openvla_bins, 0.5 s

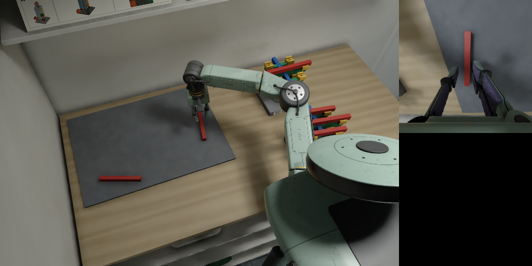R 7 -79 1478, 11 56 82, -98 18 1, 30. Base. Camera 1250, 1 -58 -81

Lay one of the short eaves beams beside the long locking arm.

128 150 159 127 128 128 64 128 128 128
